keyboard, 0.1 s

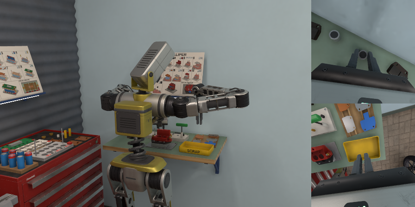R 257 470 1743, 5 99 13, 93 0 -37, 9. L 31 622 2137, 7 81 58, 99 0 -12, 26. Base. Camera 651, 0 20 98, 100 1 0

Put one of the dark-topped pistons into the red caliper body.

L> r7 s1 x26
